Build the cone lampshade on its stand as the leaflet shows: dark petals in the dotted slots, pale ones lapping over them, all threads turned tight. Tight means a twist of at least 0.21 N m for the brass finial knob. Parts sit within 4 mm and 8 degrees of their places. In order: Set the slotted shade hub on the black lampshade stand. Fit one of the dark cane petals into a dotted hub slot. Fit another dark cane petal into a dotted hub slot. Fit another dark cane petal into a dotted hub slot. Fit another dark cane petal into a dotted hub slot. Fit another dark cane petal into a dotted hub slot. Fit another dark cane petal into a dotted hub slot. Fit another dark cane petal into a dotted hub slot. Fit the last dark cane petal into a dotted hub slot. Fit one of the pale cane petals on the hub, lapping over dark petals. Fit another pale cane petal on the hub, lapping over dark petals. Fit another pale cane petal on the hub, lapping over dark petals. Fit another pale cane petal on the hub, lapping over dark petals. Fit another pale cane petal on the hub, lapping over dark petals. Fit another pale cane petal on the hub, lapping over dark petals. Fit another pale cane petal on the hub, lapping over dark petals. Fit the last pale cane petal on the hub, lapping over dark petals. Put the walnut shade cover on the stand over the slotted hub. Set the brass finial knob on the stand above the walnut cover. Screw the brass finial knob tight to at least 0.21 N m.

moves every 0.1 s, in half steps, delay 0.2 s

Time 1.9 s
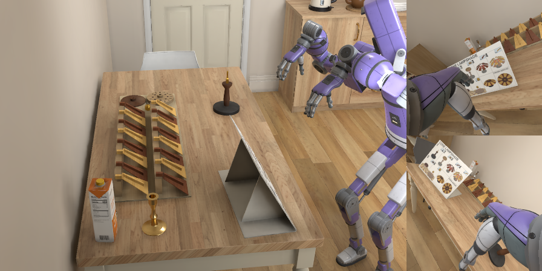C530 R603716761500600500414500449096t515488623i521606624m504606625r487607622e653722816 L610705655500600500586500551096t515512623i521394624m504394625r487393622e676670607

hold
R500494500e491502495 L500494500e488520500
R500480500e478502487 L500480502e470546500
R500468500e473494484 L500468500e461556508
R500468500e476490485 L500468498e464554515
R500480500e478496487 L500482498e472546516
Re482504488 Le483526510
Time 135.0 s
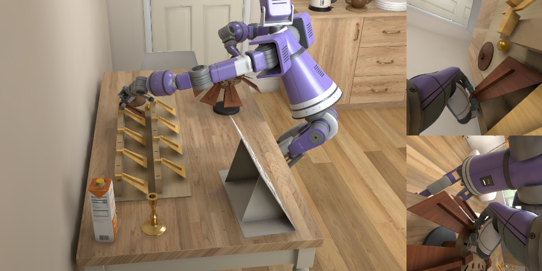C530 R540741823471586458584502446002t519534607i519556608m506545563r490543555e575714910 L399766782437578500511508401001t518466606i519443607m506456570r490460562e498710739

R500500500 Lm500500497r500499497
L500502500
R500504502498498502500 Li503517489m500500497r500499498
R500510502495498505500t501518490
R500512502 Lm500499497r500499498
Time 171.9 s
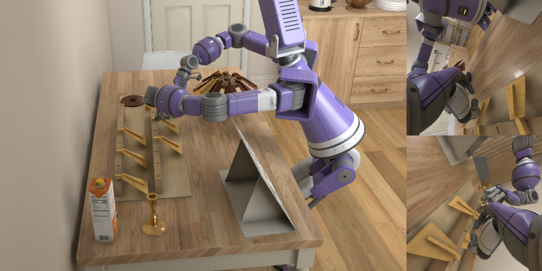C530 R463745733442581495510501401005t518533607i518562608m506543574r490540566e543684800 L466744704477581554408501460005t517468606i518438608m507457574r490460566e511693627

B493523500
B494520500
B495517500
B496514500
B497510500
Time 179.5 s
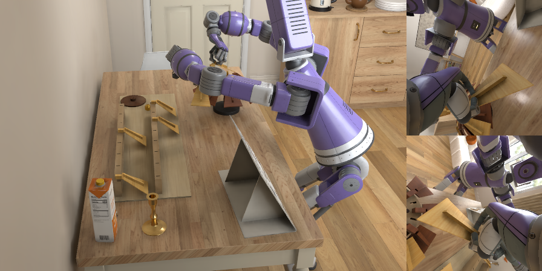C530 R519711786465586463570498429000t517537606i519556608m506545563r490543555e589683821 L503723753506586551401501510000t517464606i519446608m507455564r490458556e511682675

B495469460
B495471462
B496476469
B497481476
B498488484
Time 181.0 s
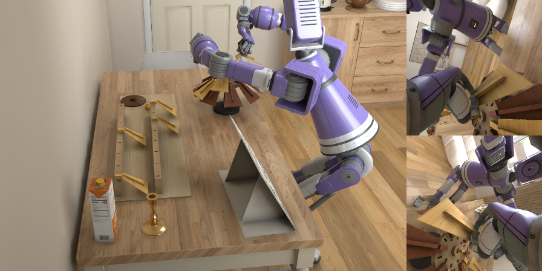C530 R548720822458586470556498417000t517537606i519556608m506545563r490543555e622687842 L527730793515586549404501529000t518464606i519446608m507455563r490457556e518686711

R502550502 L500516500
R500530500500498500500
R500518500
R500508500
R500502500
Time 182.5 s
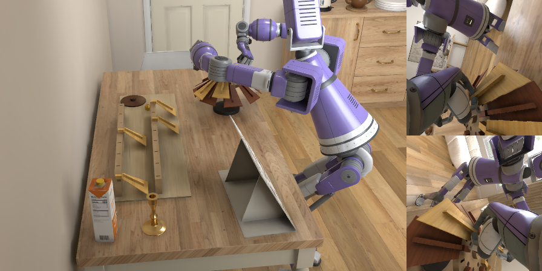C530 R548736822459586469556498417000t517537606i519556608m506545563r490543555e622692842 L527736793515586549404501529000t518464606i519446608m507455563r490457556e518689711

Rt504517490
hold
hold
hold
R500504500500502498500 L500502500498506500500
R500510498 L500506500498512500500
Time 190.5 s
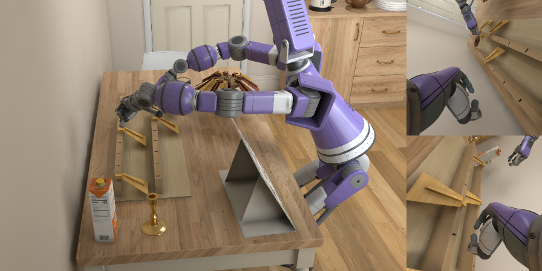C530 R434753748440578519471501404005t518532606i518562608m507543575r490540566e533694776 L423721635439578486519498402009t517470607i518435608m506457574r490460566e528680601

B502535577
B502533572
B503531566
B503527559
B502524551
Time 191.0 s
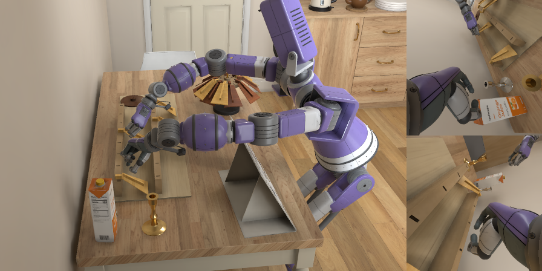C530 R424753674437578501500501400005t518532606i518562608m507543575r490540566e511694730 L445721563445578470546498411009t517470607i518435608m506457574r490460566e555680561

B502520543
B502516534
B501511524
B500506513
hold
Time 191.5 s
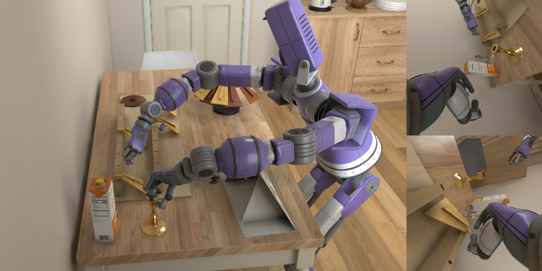C530 R427753630438578491516501401005t518532606i518562608m507543575r490540566e504694704 L467721524451578461561498420009t517470607i518435608m506457574r490460566e574680543

hold
hold
hold
hold
hold
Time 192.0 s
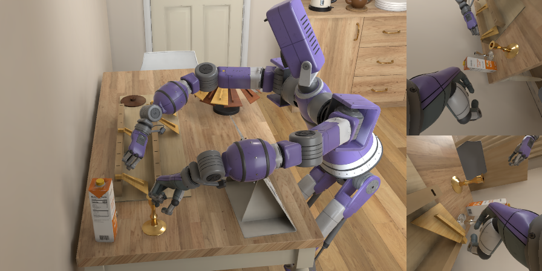C530 R428753627438578490518501402005t518532606i518562608m507543575r490540566e504694703 L469721522451578460562498421009t517470607i518435608m506457574r490460566e574680542

hold
R504518499
R506536497
R504532497
R500518498
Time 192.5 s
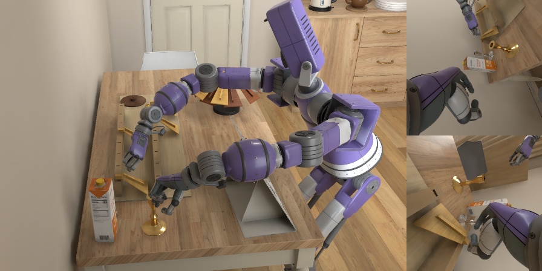C530 R429757627438578490518501402005t518532606i518562608m507543575r490540566e504696702 L469721522451578460562498421009t517470607i518435608m506457574r490460566e574680542

R498508500
hold
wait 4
R500498500
hold
hold
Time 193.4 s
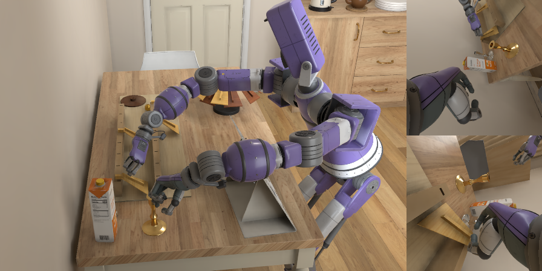C530 R429759627438578490518501402005t518532606i518562608m507543575r490540566e504698702 L469721521451578460562498421009t517470607i518435608m506457574r490460566e574680542

hold
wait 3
R494512499502500498500
R485522496501500496500
R481526495
R483522496t500502500i500498500
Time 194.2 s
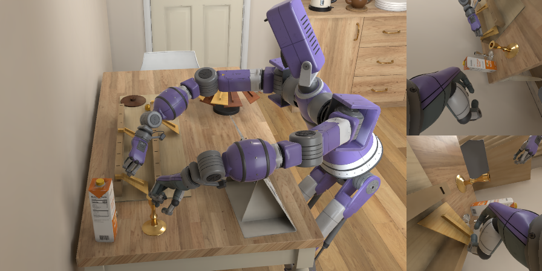C530 R427762626439579490518501402005t518532606i518562608m507543575r490540566e504700699 L469721522452578460562498421009t517470607i518435608m506457574r490460566e574680542

R490516499t500505500i500495500
R494508499
Ri501495500
Rt500497500i501495500
Rt500499499i500498499m500500499
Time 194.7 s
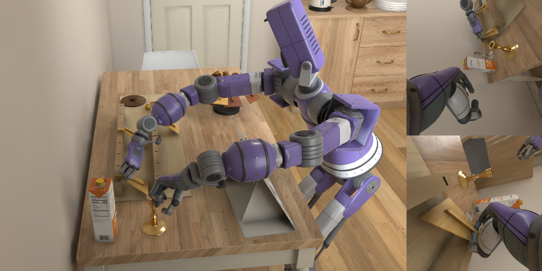C530 R425765626439579490518501402000t518536606i518557608m507543575r490540566e504704695 L469721522451578460562498421009t517470607i518435608m506457574r490460566e574680542

R498502500t501508495i501493495m500500497r500500498
Rt502516491i503488492r500500497 L502504502t500498500i500503500
R500492500t502516490i503487491m500500497r500500497 L513526504t500496498i500504498m500500499
R500482500t502518490i503485491m500500497r500500497 L523550505t500498500i500502500m500499500
R500468500m500500497r500500497 L523556505502500500500t501496498i501504498m500500499r500500499
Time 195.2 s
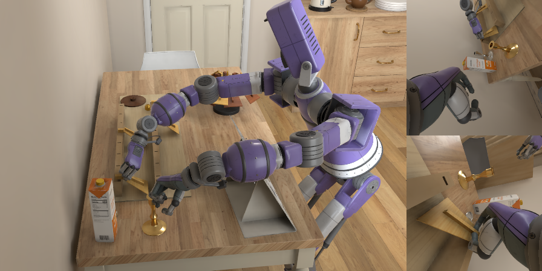C530 R425765626439579490518501402000t518536605i519555607m507543571r490540563e504704695 L470723522452578460562498421007t517468606i518437608m506457574r490460566e576681541

R500458500i503484490m500500497r500500497 L515546504t500501501i500500501m500500501r500500501
R504438501502496500500m500500497r500501497 L506526503t500499499i500503499m500501500r500500499
R515420504502488498500 L502510502t500502501i500499501m500500501r500500501
R540412515499468496500i503484489m500500497r500501497
R566414521499448496500 Lt500501501
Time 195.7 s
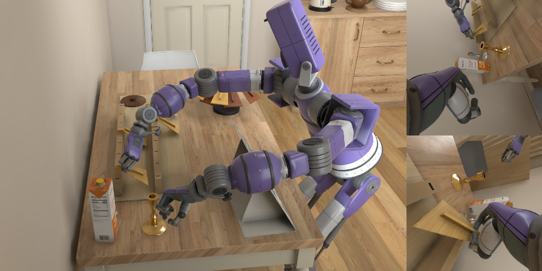C530 R426750626440579488522502402000t517537606i519555608m507543567r490541558e504695699 L473733523452578461562499421003t518467605i518440607m506457574r490460566e580684538

R582428527499434496500
R595442527501426494500m500501498r500501499
R595450527503424494500
R593452527503422494500
R597450527503420494500
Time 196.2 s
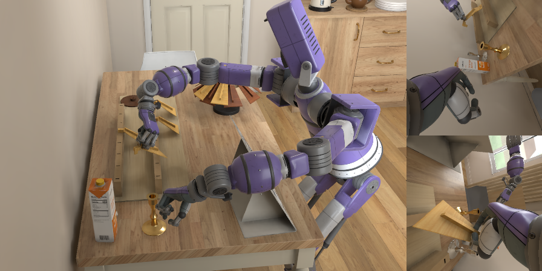C530 R448732632459581459572501431000t517537606i519555608m507544563r490543556e506690711 L473733523452578461562499421005t518468606i518439608m506457574r490460567e580684538

R596450525503422494500
R594450523505422495500
R594452521506422497500e497472478
R594452521506424497500e497472480
R590456520506428497500e499472480
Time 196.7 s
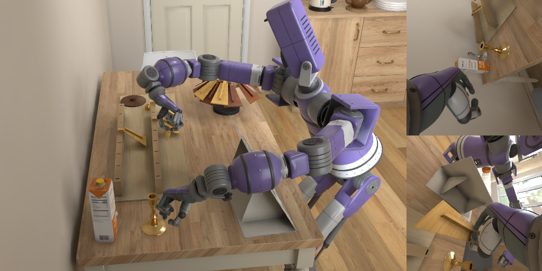C530 R475719638497584446600500495000t517537606i519555608m507544563r490543556e506685709 L473733523452578461562499421005t518468606i518439608m506457574r490460567e580684538

R573468516506440497500e500482484
R552482511504456497500
R529492504502476498500
hold
hold
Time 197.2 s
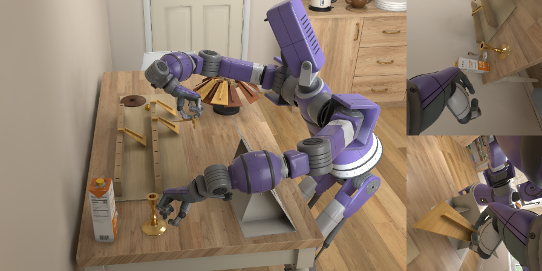C530 R493711643522586453591499541000t517537606i519555608m507544563r490543556e506681706 L473733523452578461562499421005t518468606i518439608m506457574r490460567e580684538

R500500500
hold
B499498499
B498496497
B497493494
B496490492
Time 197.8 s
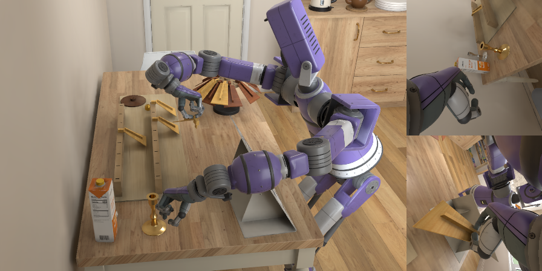C530 R493711644523586454591498541000t517537606i519555608m507544563r490543556e506681707 L473733524451578461561499421005t518468606i518439608m506457574r490460567e580684539

B495486490
B494483488
B493481485
B491479483
Rt504517489i504484488m500501500 B490477482
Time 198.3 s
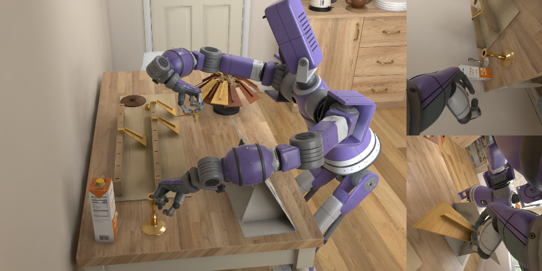C530 R492711657521586453593498537000t517537606i519555608m507544563r490543556e508681720 L467733539450578463558499419005t518468606i518439608m506457574r490460567e574684549

B489474480
B489471478
B488470477
B487468476
B486466474
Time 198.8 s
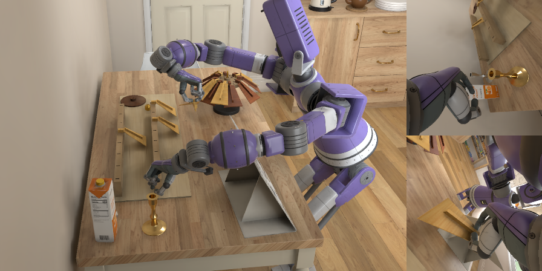C530 R492711683517586451596498529000t518536606i519555608m507545563r490543556e513681744 L458733567447578467552499414005t518468606i518439608m506457574r490460567e566684568

B486465473
B485464472
B484462471
B484462471
B484461470
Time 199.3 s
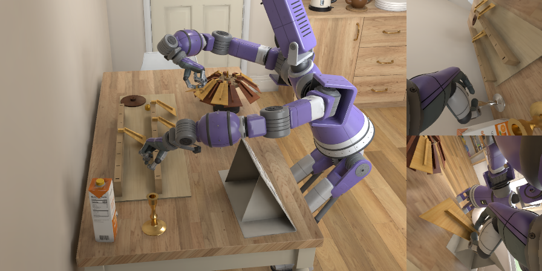C530 R496711717512586450598498519000t518536606i519555608m507545563r490543556e522681775 L450733604444578473543499409005t518468606i518439608m506457574r490460567e557684595

B484462470
B484461470
B484461470
B484462471
B485463471
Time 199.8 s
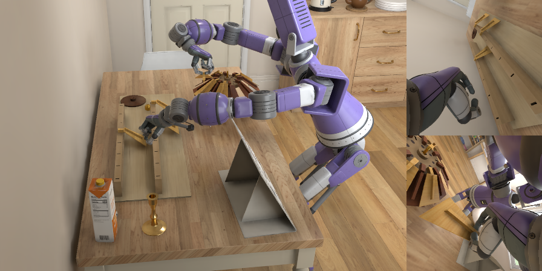C530 R504711754506586449600498508000t518536606i519555608m507545563r490543556e537681809 L445733648441578479532499405005t518468606i518439608m506457574r490460567e551684626

L500500498 B485463471
B485464472
B485465474
B486466474
B487468475
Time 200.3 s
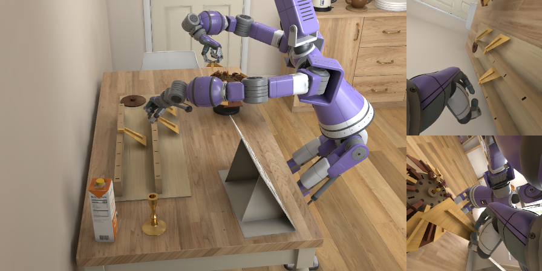C530 R515711787500586448600498497000t518536606i519555608m507545563r490543556e554681838 L445733688439578486521499402005t518468606i518439608m506457574r490460567e548684655

B488470477
B489473479
B490474480
B491477482
B491479484
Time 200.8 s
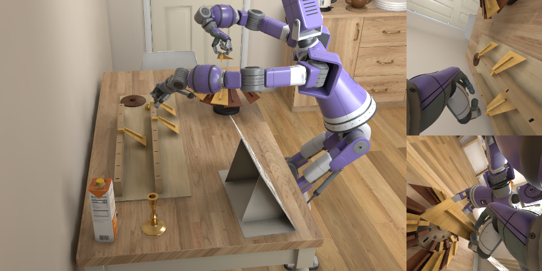C530 R525711811496586448599498489000t518536606i519555608m507545563r490543556e567681857 L448733717438578490514499401005t518468606i518439608m506457574r490460567e548684674

B492482486
B494484488
B495487490
B496490493
B498493495
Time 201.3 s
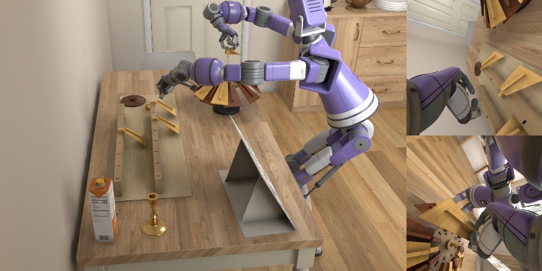C530 R534711828493586449599498484000t518536606i519555608m507545563r490543556e580681873 L452733739438578494508499400005t518468606i518439608m506457574r490460567e549684692

B499496497
hold
hold
hold
hold
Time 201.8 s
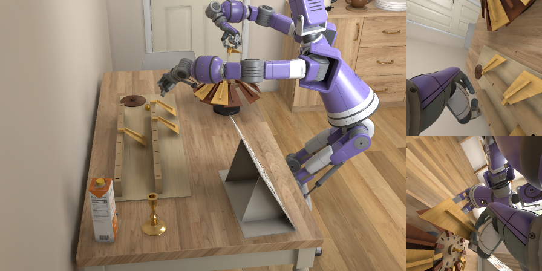C530 R536711831493586449598498483000t518536606i519555608m507545563r490543556e582681876 L452733743438578495507499400005t518468606i518439608m506457574r490460567e549684695

hold
R500532502 L504532501
R502566502 L508568503
R502588502 L511594505
R503590504500500502500 L509594505
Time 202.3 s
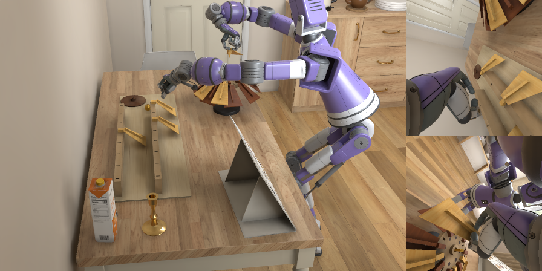C530 R536718831493586449598498483000t518536606i519555608m507545563r490543556e582684877 L453740743438578495507499400005t518468606i518439608m506457574r490460567e549687694

R503574504 L503576504
R502554502 L496556503
R500532500 L494534501
R500516500 L496520499
R500508500
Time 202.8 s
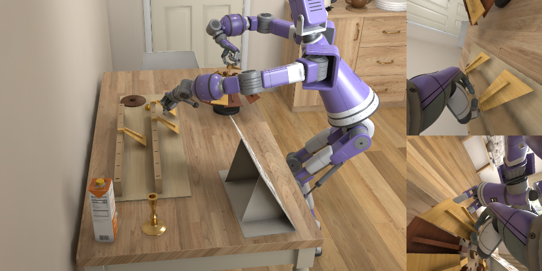C530 R537736831492586449598499483000t518536606i519555608m507545563r490543556e583692879 L454758744438578495507499400005t518468606i518439608m506457574r490460567e548698697

R500502500
hold
hold
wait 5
R500504498502498502500 L490512499
R502508498503496504500 L482522499
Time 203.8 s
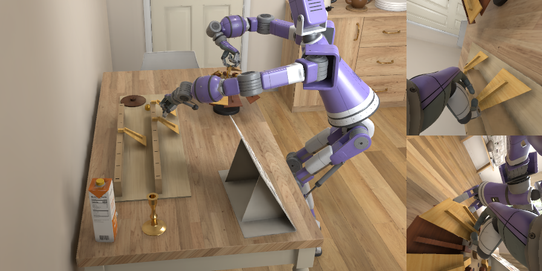C530 R537737831492586449598499483000t518536606i519555608m507545563r490543556e583692879 L453759744438578495507499400005t518468606i518439608m506457574r490460567e548699697

R502512498502496502500 L482526499
R500514500 L484522498t500497500i500503500
R500512500 L488516500t500495500i500505500
R500510500 L494510499i500505500
Li501505500
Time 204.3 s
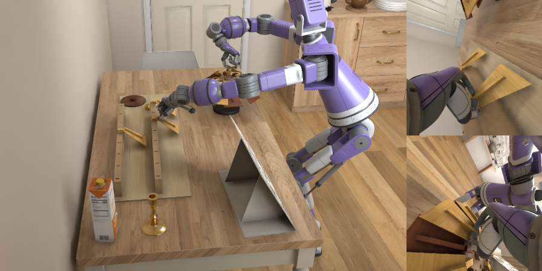C530 R537739831492586450599500485000t518536606i519555608m507545563r490543556e583693878 L449765743438578495507499400003t518466606i518440608m506457574r490460567e546705704

R500502500 Lt500503500i501505500
L498504500t500497497i501506497m500500499r500500498
Lt501488493i502510493m500500497r500500497
Lt502482489i503513490r500500497
Lm500500497r500500497
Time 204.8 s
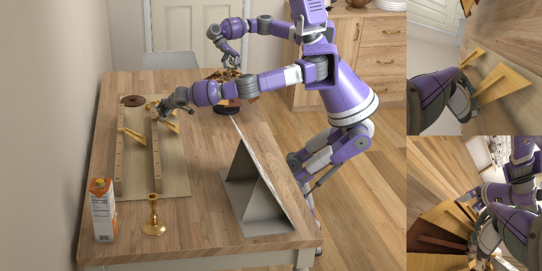C530 R537740831492586450599500485000t518536606i519555608m507545563r490543556e583694878 L449765743438578495507499400000t518465606i519446607m506457574r490460565e546705705

Lt502482489i502516489m500500497r500500497
R500504500498500500500 Lm500500497r500500497
R500510502496500503500 Lm500500497r500500497
R500514502496500503500
R500514500 Lm500500497r500499497
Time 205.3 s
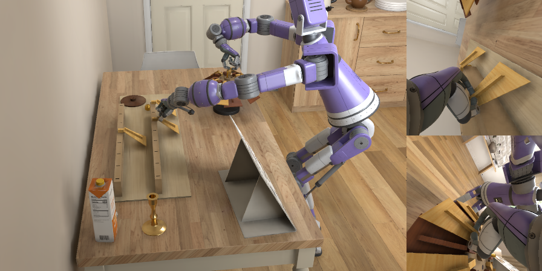C530 R537741831492586449599501485000t518536606i519555608m507545563r490543556e584694879 L449765743438578495507499400000t517464606i519445608m506456569r490460560e546705705

R500510500498500500500
Lm500500497r500499498
hold
Lm500499498r500499499
Rt502517490
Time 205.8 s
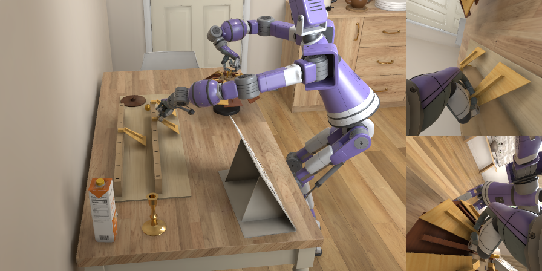C530 R537743831491585448599501485000t518536606i519555608m507545563r490543556e584695879 L449765743438578495507499400000t517464606i519445608m506456564r490458556e546705705

Rt501509496i502491495 L498496498
R498500500t501500500i500499500 L498488498
Rt500499500i500501500 L500476498
Rt500498500i499502500 L500464500
Rt500498500i500503500 L500444500
Rt500497501i500503500 L502424502
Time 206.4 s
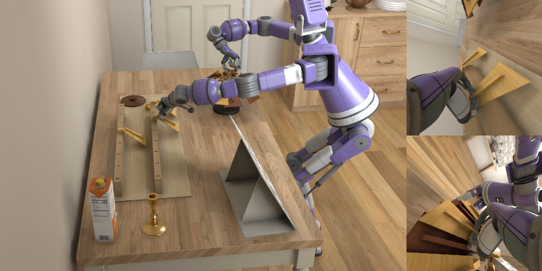C530 R537743831491585448599501485001t518535606i519557608m507545563r490543556e584695879 L449760743438578495507499400000t517464606i519445608m506455563r490457556e546702703

R500498500t499496501i499505500m500499504r500499504 L511404507502502500500
Rt499495501i499504500m500498507r500498506 L522390515
R501492504t499497500m500498508r500498507e502488502 L538388525500504498500
R503482510m499500506r500499505 L556400537499506496500
R493468511500508500500t500501499m499500504r500500504 L573416546499508496500
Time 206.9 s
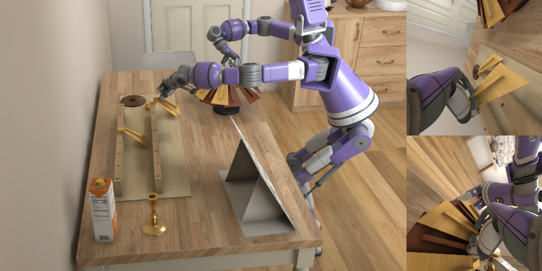C530 R537743831491585448599501485008t518530607i518562608m507544568r490541561e584695879 L452737745438578496506499400000t517464606i519445608m506455563r490457556e548689697

R477454507500520500500m500500502 L588438554499510496500
R452452501498536500500t500501500 L597454561501510496500e531436477
R429468496496554503500 L600466563501510496500e528446484
R413482496496568503500t500499500i500502500m500501501 L602474565501510496500e520474483
R405488499496574503500 L604480568501512494500e514492484
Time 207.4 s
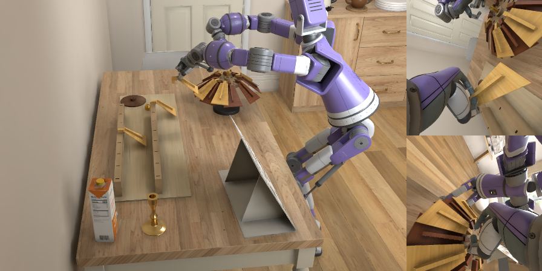C530 R527732833477584451592501460007t517531606i518563608m506543573r490541566e584691879 L477718761440580501497499400000t517464606i519445608m506455563r490457556e557667688

R403492501497572505500 L604488566499512494500e509494491
R402492508497572505500t500499500 L606494568499512496500e504492499
R403492516497572506500 L606500568501510496500e501486508
R404492519499572506500 L604504566501510494500e494494513
R404492523499572506500 L604508564499512494500e487502520
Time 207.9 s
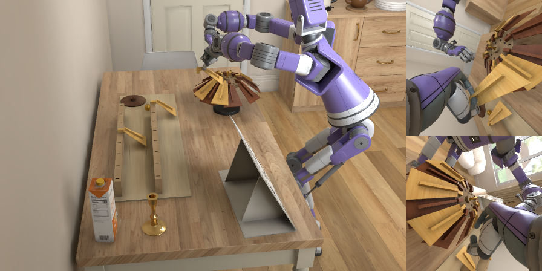C530 R500730835449582474546501411010t517529606i518565608m506544574r490541566e582690877 L506715780443582507487500401000t517464606i519445608m506455563r490457556e560664687

R407494529499572506500 L604512564499512494500e480510527
R421494529501562506500 L591512558501510496500e476520528
R441494524501546506500 L569512543501506496500e473534524
R458498518501534504500 L551512531499506496500e464576519
R462498517503530504500 L549512530500506498500e455620524
